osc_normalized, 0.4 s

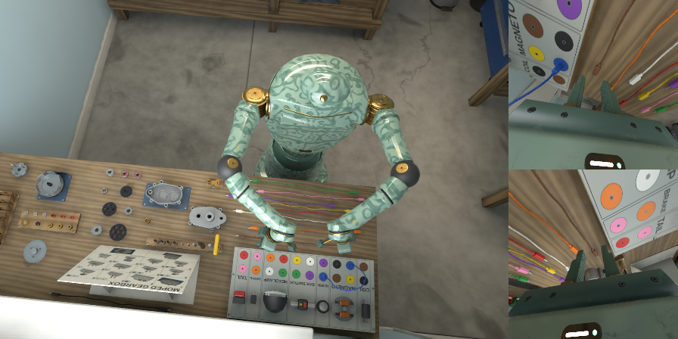R 590 -183 81, 3 -37 -93, 96 -24 12, 30. L 586 154 80, 9 33 -94, -98 -14 -14, 30. Base. Camera 800 -203 1477, -34 -2 -94, -7 100 1

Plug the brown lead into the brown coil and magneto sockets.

[-0.068, -0.202, -0.097, -0.240, 0.184, 0.228, 0.46, -0.021, -0.047, -0.097, 0.306, 0.210, -0.197, 0.46, 0.000, 0.000, 0.000]
